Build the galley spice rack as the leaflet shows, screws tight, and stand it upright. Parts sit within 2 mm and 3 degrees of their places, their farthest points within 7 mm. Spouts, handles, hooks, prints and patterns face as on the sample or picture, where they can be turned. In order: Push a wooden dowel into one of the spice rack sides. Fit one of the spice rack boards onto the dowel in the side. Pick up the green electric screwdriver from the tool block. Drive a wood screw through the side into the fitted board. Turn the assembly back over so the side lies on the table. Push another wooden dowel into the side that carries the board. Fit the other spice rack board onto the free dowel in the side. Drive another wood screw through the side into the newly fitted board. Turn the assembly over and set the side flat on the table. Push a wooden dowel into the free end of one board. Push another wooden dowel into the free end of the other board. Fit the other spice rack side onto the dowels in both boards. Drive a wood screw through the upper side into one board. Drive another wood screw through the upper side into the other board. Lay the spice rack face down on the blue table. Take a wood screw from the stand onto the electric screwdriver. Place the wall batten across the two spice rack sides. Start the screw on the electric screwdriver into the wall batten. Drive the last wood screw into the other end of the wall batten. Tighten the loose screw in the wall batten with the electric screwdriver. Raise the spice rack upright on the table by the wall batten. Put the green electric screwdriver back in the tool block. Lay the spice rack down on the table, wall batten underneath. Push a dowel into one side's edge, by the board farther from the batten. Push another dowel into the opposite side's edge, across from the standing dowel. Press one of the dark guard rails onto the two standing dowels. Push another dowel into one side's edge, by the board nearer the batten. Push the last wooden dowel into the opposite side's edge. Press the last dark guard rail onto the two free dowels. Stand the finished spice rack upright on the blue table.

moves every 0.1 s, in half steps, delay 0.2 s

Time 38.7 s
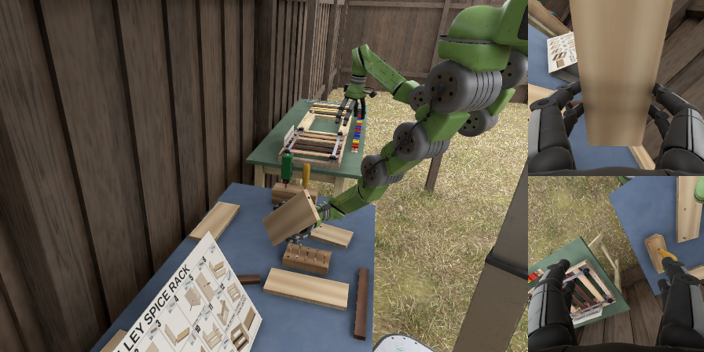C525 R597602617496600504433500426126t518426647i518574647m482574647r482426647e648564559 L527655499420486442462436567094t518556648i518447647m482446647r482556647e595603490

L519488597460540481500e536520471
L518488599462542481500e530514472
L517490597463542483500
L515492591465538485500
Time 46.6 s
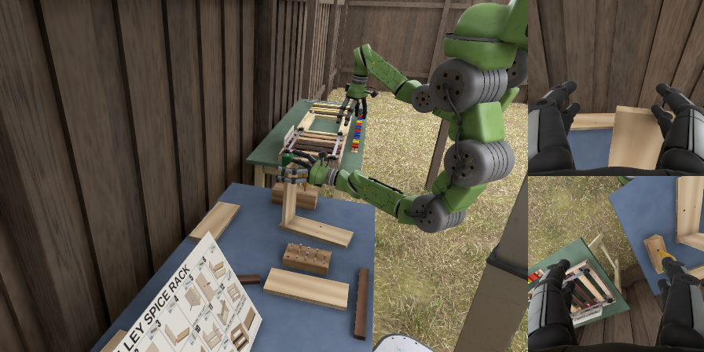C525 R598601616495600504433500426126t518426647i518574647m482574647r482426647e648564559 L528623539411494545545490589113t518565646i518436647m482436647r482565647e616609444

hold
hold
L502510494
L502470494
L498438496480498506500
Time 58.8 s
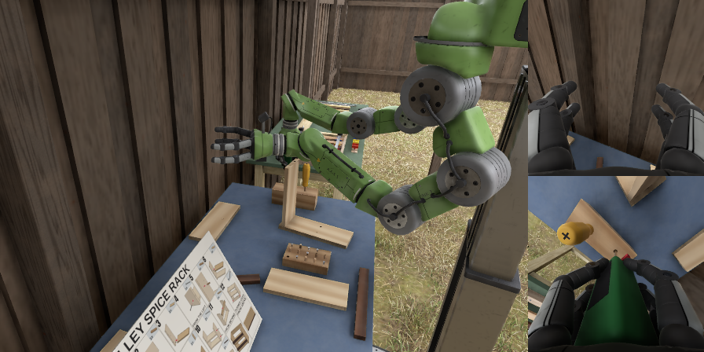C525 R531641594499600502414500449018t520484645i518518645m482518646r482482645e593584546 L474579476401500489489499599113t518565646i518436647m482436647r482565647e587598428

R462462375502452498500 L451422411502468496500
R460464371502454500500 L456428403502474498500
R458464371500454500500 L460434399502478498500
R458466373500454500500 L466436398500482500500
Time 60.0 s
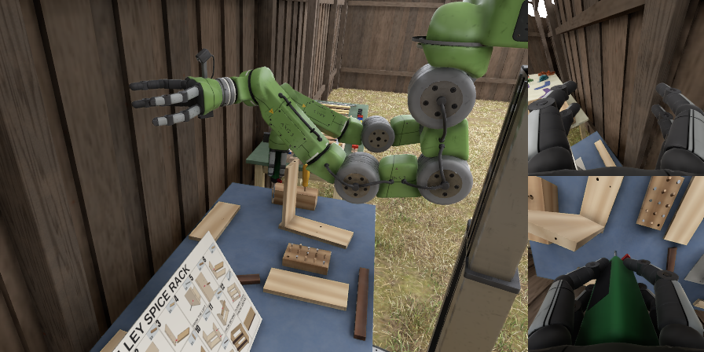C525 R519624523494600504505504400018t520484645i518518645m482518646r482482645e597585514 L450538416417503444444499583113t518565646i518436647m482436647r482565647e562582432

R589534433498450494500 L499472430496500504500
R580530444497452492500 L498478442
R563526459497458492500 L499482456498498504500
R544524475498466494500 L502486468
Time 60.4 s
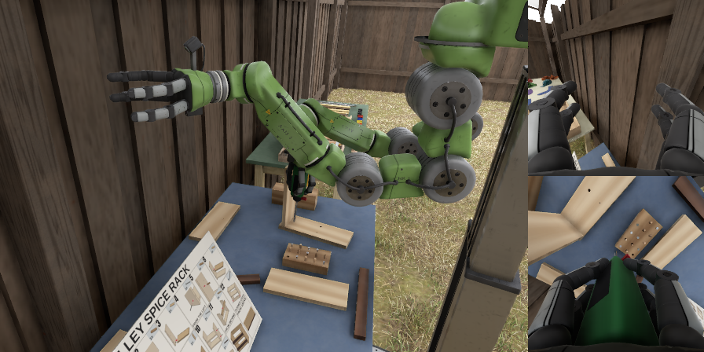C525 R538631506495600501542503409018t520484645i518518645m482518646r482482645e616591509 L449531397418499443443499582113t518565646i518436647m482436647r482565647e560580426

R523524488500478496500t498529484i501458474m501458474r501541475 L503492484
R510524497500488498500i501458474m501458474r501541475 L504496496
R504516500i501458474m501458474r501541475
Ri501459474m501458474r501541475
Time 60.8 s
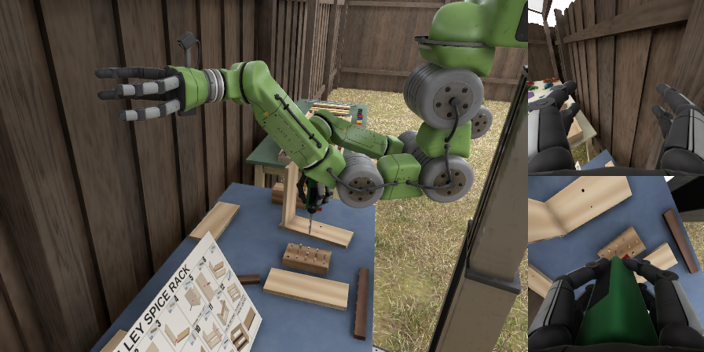C525 R548637500499600499563500422018t520484645i518518645m482518646r482482645e623593508 L448528389418497442442498582113t518565646i518436647m482436647r482565647e558579424

Ri501459474m501458474r501541475
Ri501459474m501458474r501541475
Ri501459474m501458474r501541475
Ri501459474m501458474r501541475
R504498504i501458474m501458474r501541475 L504498504
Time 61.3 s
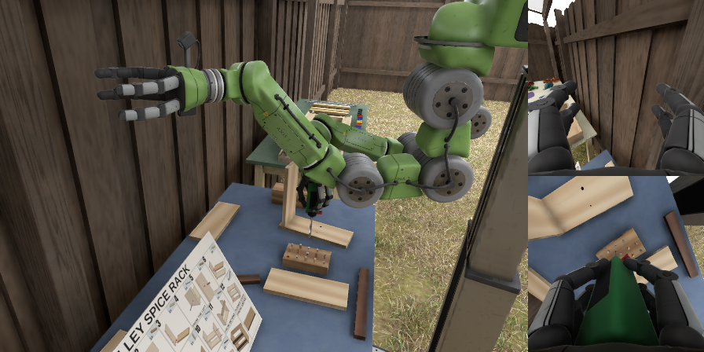C525 R548640500499600499565500424018t519484645i518518645m482518646r482482645e624594508 L448528389418497442442498582113t518565646i518436647m482436647r482565647e558579424

Ri501458474m501458474r501541475 L506498506
Ri502458474m502458474r502541475
Ri502459474m502458474r502541475
Ri502459474m502458474r502541475
Ri502458474m502458474r502541475
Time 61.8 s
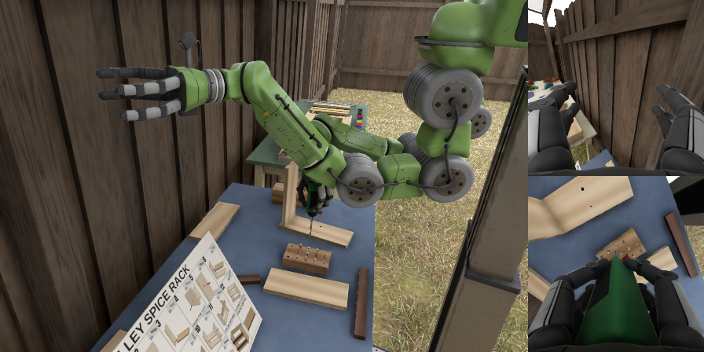C525 R548640500499600499565500424018t519484645i518517645m482518646r482482645e624594508 L448528390418497442442498582113t518565646i518436647m482436647r482565647e559580424

R502502502i502458474m502458474r502541475
R504512502i502458474m502458474r502541475
R504520502498500498500i502458474m502458474r502541475
R504524500i502458474m502458474r502541475
R502524500i502458474m502458474r502541475
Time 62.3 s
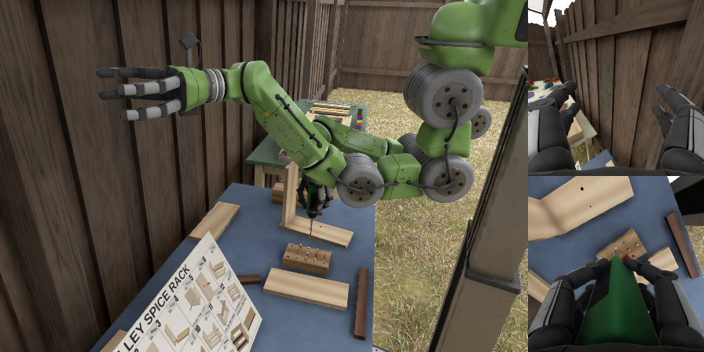C525 R548641500499600499565500424018t519484645i518517645m482518646r482482645e624594508 L448528390418497442442498582113t518565646i518436647m482436647r482565647e559580424

R502524502i502458474m502458474r502541475
R504522502i502458473m502458474r502541475
R504518500i502458473m502458474r502541475
R502514500i502458473m502458474r502541475
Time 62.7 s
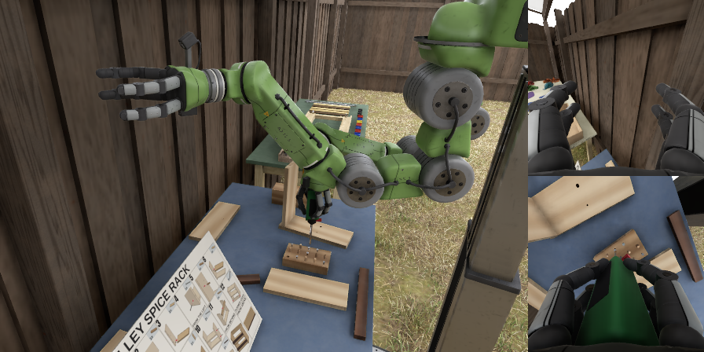C525 R548647500500600498565498424018t519484645i518517645m482518646r482482645e624597508 L448528390418497442442498582113t518565646i518436647m482436647r482565647e559580424

R502508502i502458473m502458474r502541475
R504506502i502458474m502458474r502541475
Ri502458474m502458474r502541475 L502498502
Ri502458474m502458474r502541475
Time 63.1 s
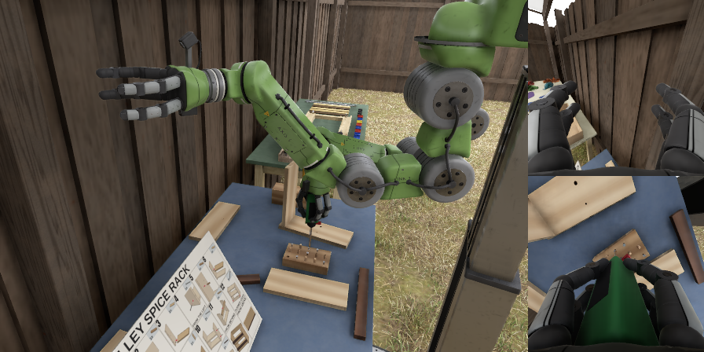C525 R548650500500600498565498424018t519484645i518517645m482518646r482482645e624598508 L449528390418497442442498582113t518565646i518436647m482436647r482565647e559580424

Ri502458473m502458474r502541475
R502506502i502458473m502458474r502541475
Ri502458473m502458474r502541475
Ri502458473m502458474r502541475
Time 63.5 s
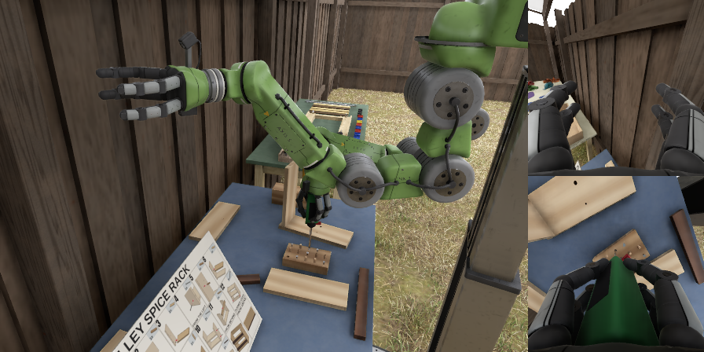C525 R548650500500600498565499424018t519484645i518517645m482518646r482482645e624598508 L448528390418497442442498582113t518565646i518436647m482436647r482565647e559579424

R506498500i502458473m502458474r502541475
R506494500i502458473m502458474r502541475
R504486500i502458473m502458474r502541475
R502478500i502458473m502458474r502541475
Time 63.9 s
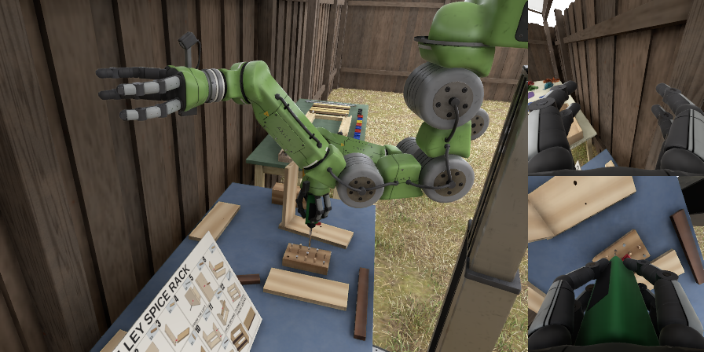C525 R548651500500600498565498424018t519484645i518517645m482518646r482482645e624598508 L448528390418497442442498582113t518565646i518436647m482436647r482565647e559580424

R502474502i502458473m502458474r502541475
R502470502t498529484i502458473m502458474r502541475
R502468500i502458473m502458474r502541475
R502468502i502458473m502458474r502541475
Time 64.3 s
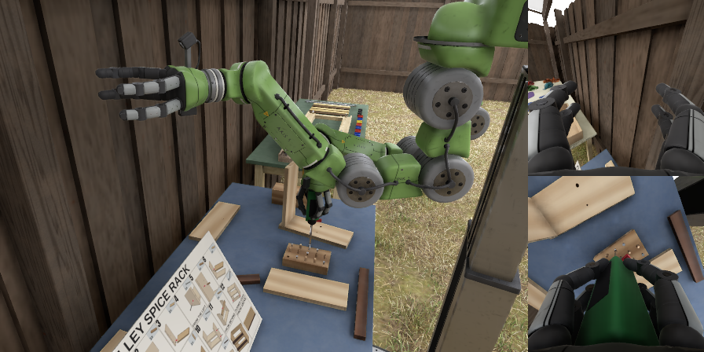C525 R548647500500600498565499424018t519484645i518517645m482518646r482482645e624597508 L448528390418497442442498582113t518565646i518436647m482436647r482565647e559579424

R503470508i502458473m502458474r502541475
R499474514i502458473m502458474r502541475
R499482518i502458473m502458474r502541475
R499486518i502458473m502458474r502541475
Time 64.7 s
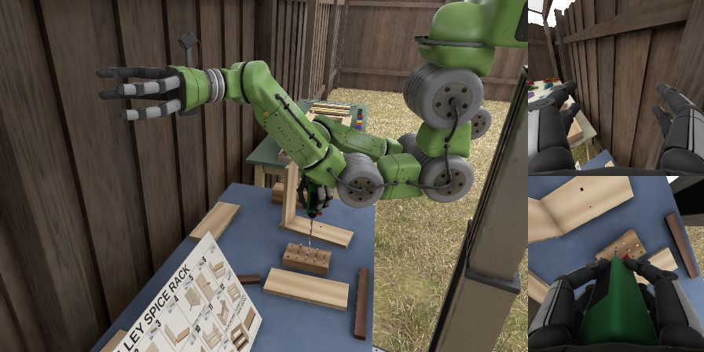C525 R548641501500600498565499424018t519483645i518517645m482518646r482482645e624595508 L448528390418497442442498582113t518565646i518436647m482436647r482565647e559579424

Ri502458473m502458474r502541475
Ri502458473m503458474r503541475
Ri502458473m503458474r503541475
Ri503458473m503458474r503541475
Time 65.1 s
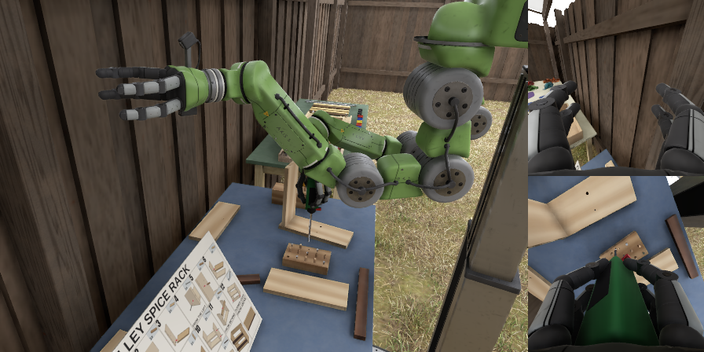C525 R548639504500600498565498424018t519483645i518517645m482518646r482482645e623593509 L448528390418497442442498582113t518565646i518436647m482436647r482565647e559579424

R502492502502500502500i503458473m503458474r503541475
R504480504504502504500i503458473m503458474r503541475
R505468514509508507500i503458473m503458474r503541475
R509464535519516511500i503458473m503458474r503541475
R511462561525520514500i503458473m503458474r503541475
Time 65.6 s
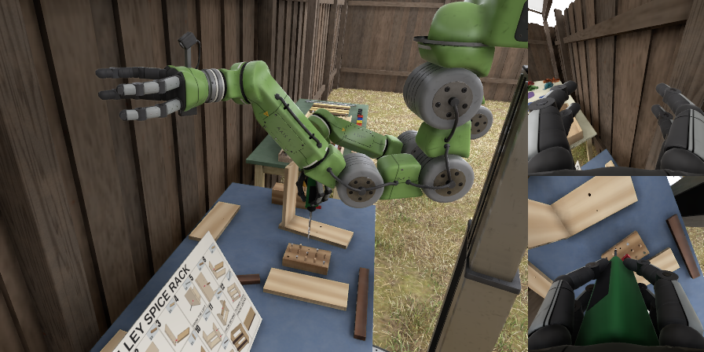C525 R548637504499600499564500423018t519483645i518517645m482518646r482482645e623593509 L448528390418497442442498582113t518565646i518436647m482436647r482565647e559579424

R512458583527522512500i503458473m503458474r503541475
R511452597527524508500i503458473m503458474r503541475
R510448608527524506500i503458473m503458474r503541475
R508446610526524504500i503458473m503458474r503541475
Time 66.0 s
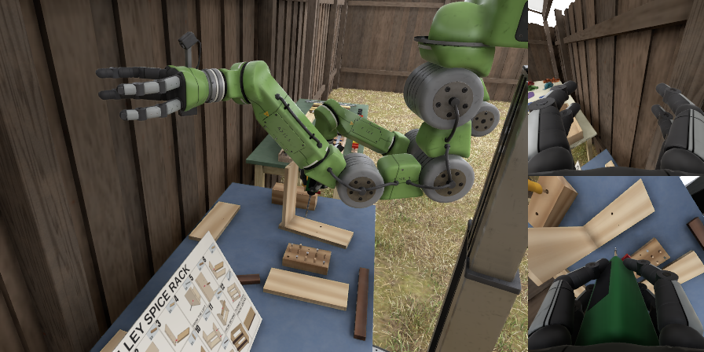C525 R549628519491598518551520416018t519483645i518517645m482518646r482482645e628591509 L448528390418497442442498582113t518565646i518436647m482436647r482565647e559580424

R504440608524526502500i503458473m503458474r503541475
R496436607520526502500i503458473m503458474r503541475
R490432605518526505500i503458473m503458474r503541475
R488432605515526507500i503458473m503458474r503541475
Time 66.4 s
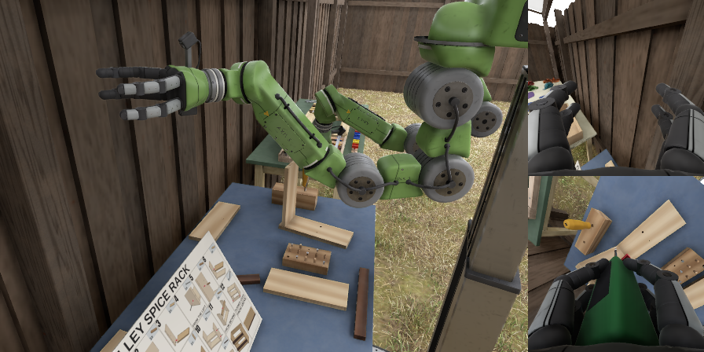C525 R550617542493593536535536413018t519483645i518517645m482518646r482482645e627588511 L448528390418497442442498582113t518565646i518436647m482436647r482565647e559579424

R492432605509526509500i503458473m503458474r503541475e450484530 Le498498500
R498436608503524514500i503458473m503458474r503541475e457484539
R507442612497524516500i503458473m503458474r503541475e465480547
R515446615493524519500i503458473m503458474r503541475
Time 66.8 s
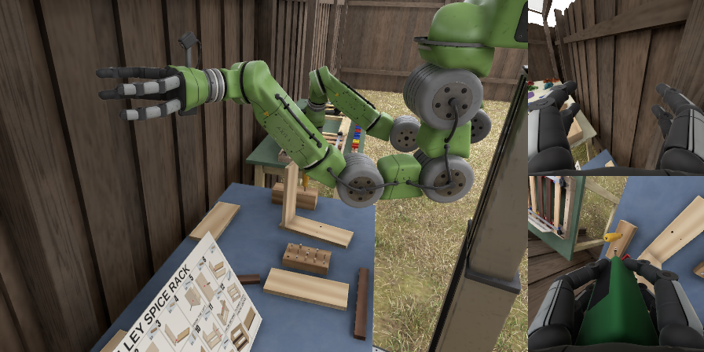C525 R548603564496590544516544412018t519484645i518518645m482518646r482482645e617583516 L448528390418497442442498582113t518565646i518436647m482436647r482565647e559579424

R523454617490522521500i503458473m503458474r503541475
R531460616488522521500i503458473m503458474r503541475
R535466614486522521500i503458473m503458474r503541475
R534470608488522521500i503458473m503458474r503541475
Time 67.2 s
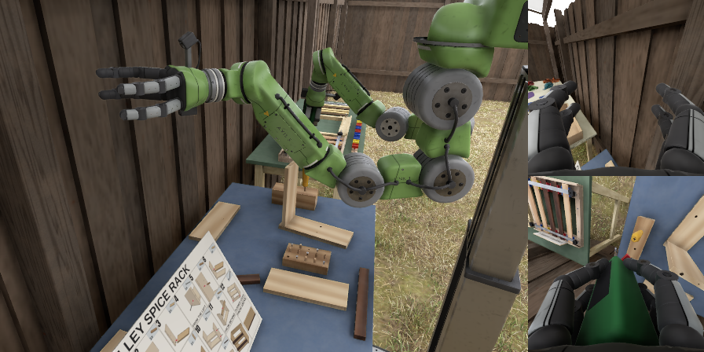C525 R549594585491591540498540408018t519483645i518518645m482518646r482482645e611579526 L448528390418497442442498582113t518565646i518436647m482436647r482565647e559579424

R534472598487520519500i503458473m503458474r503541475
R531474584489516515500i503458473m503458474r503541475
R525476568491514513500i503458473m503458474r503541475
R520480553493510511500i503458473m503458474r503541475
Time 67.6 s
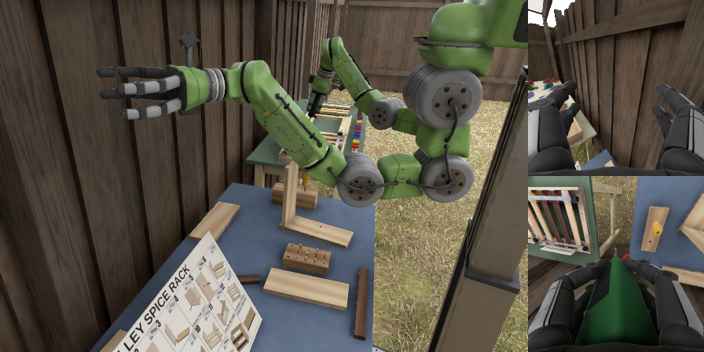C525 R557588610483593531477527407018t519483645i518517645m482518646r482482645e609575541 L448528390418497442442498582113t518565646i518436647m482436647r482565647e559579424

R515484539495508508500i503458473m503458474r503541475
R512488525496506506500i503458473m503458474r503541475
Ri503458473m503458474r503541475
Ri503458473m503458474r503541475
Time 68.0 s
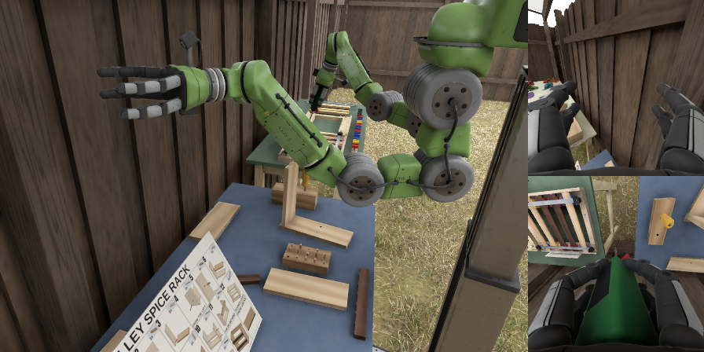C525 R560585620479594528469520407018t519483645i518517645m482518646r482482645e609571551 L448528390418497442442498582113t518565646i518436647m482436647r482565647e559579424

Ri503458473m503458474r503541475
Ri503458473m503458474r503541475
R502496498i503458473m503458474r503541475
Ri503458473m503458474r503541475
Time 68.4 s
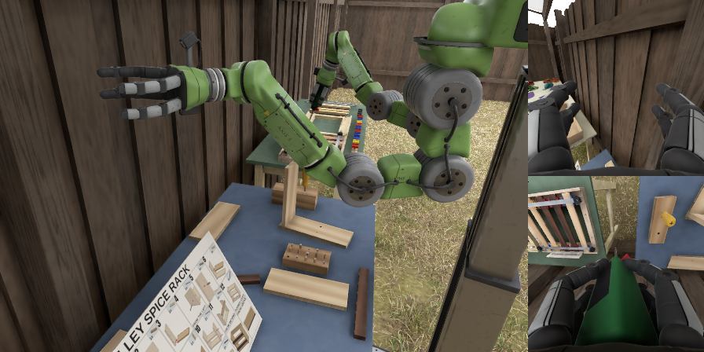C525 R560585622479594527467520408018t519483645i518517645m482518646r482482645e610570552 L448528390418497442442498582113t518565646i518436647m482436647r482565647e559579424

Ri503458473m503458474r503541475 B499495497
Ri503458473m503458474r503541475 B496485490
Ri503458473m503458474r503541475 B492472480
Ri503458473m503458474r503541475 B488461472
Ri503458473m503458474r503541475 B486452466
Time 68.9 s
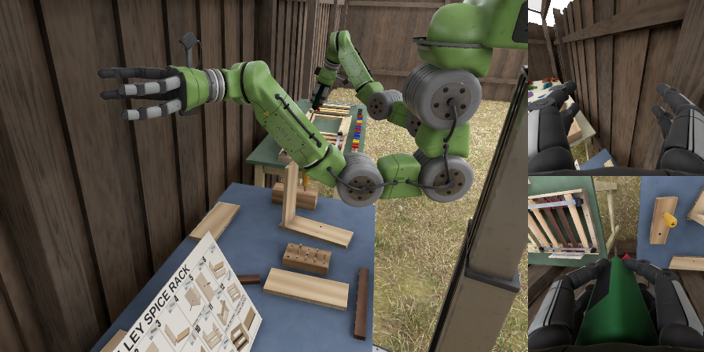C525 R563584623479594528466520408018t519483645i518517645m482518646r482482645e612570554 L448529393418497443443498582113t518565646i518436647m482436647r482565647e560579427

Ri503458473m503458474r503541475 B484446463
Ri503458473m503458474r503541475 B483444461
Ri503458473m503458474r503541475 B483446462
Ri503458472m503458474r503541475 B485451465
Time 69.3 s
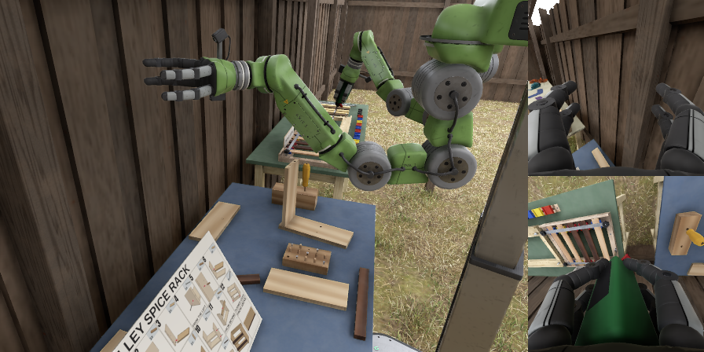C525 R589585641481594529459520411018t519483645i518517645m482518646r482482645e636570570 L457528421414497450450498587113t518565646i518436647m482436647r482565647e572579447

Ri503458472m503458474r503541475 B488458471
Ri503458473m503458474r503541475 B491469478
Ri503458473m503458474r503541475 B494481487
Ri503458472m503458474r503541475
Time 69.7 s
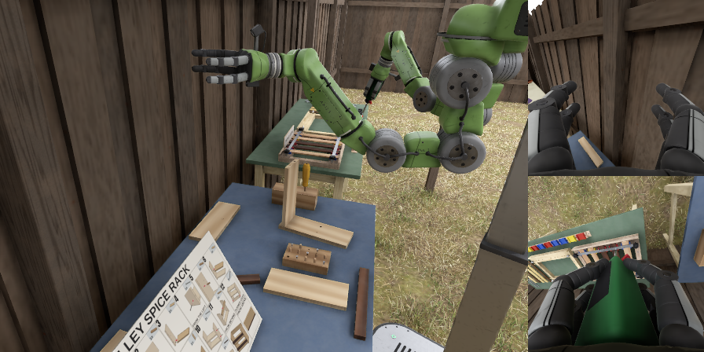C525 R631585663484594531449519416018t519483645i518517645m482518646r482482645e663570584 L473527460408496460460498592113t518565646i518436647m482436647r482565647e587579469

Ri503458472m503458474r503541475
Ri503458472m503458474r503541475
Ri503458472m503458474r503541475
Ri503458472m503458474r503541475
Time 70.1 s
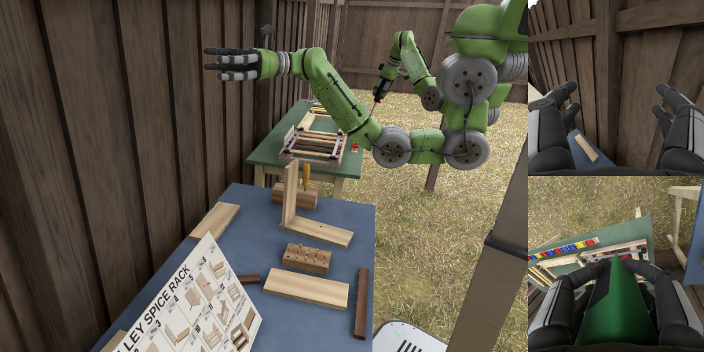C525 R638585666485594531447519417018t519483645i518517645m482518646r482482645e670570587 L477527467407497462462498593113t518565646i518436647m482436647r482565647e591579473

Ri503458472m503458474r503541475
Ri503458472m503458474r503541475
Ri503458472m504458474r504541475
R500496496i503458472m504458474r504541475
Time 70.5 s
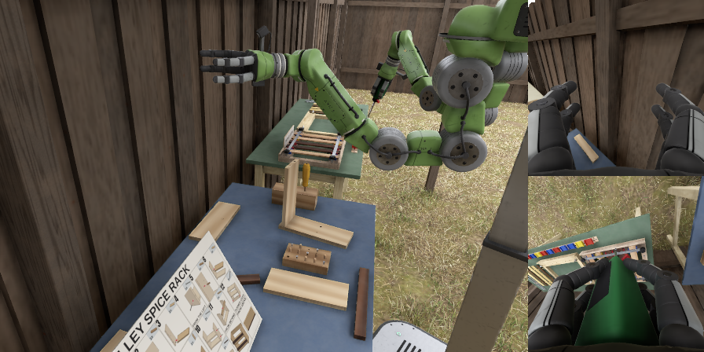C525 R637585665486594532447520417018t519483645i518517645m482518646r482482645e670570587 L475528465407497462462498593113t518565646i518436647m482436647r482565647e591579473

Ri503458472m504458474r504541475
Rt498529484i503458472m504458474r504541475 Lt500501500i500498500m500498500r500501500
Ri503458472m504458474r504541475 L498508506500502502500t500502500i500497500m500497500r500502500
Ri503458472m504458474r504541475 L498516526500504504500
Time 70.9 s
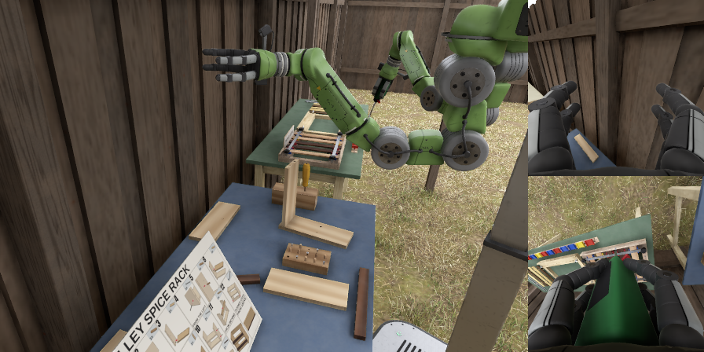C525 R638585666485594532447519417018t519483645i518517645m482518646r482482645e670570587 L476528466407497462462498593113t518565646i518436647m482436647r482565647e591579473

Ri503458472m504458474r504541475 L494528547501506508500m500499500
Ri504458472m504458474r504541475 L487538561501508510500
Ri504458472m504458474r504541475 L484554575501512512500
Ri504458472m504458474r504541475 L483566586501514514500
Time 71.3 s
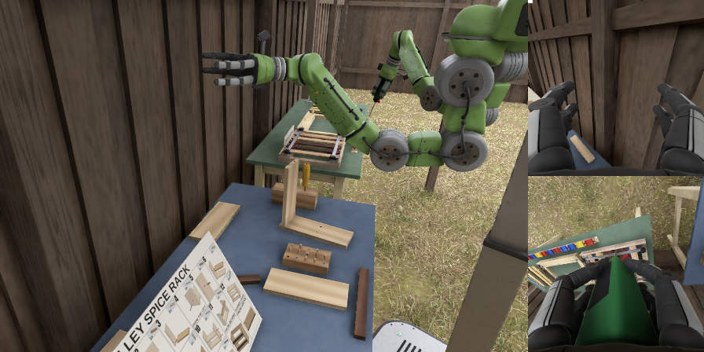C525 R638585665485594532447520417018t519483645i518517645m482518646r482482645e670570587 L475530470407495464464497593118t518567646i518433647m482433647r482567647e592582475

Ri504458472m504458474r504541475 L487574591501516516500
Ri504458472m504458474r504541475 L495576595501518518500
Ri504458472m504458474r504541475 L507580594502520520500
Ri504458472m504458474r504541475 L519580593502522520500
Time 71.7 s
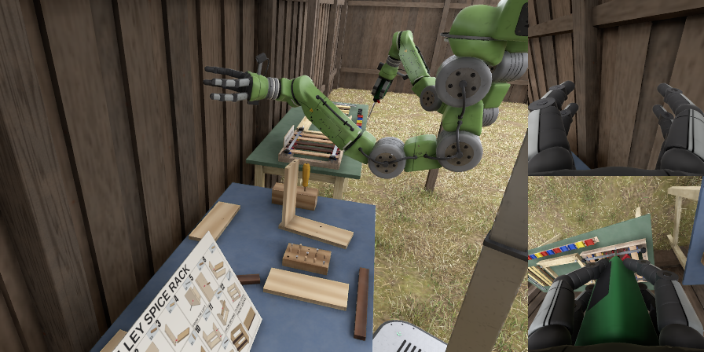C525 R638585666485594532447520417018t519483645i518517645m482518646r482482645e670570587 L471542487405487472472494596118t518567646i518433647m482433647r482567647e593589478

Ri504458472m504458474r504541475 L531582588501524518500
Ri504458472m504458474r504541475 L540584583501524516500
Ri504458472m504458474r504541475 L550584578501522514500
Ri504458472m504458474r504541475 L556584574501522512500
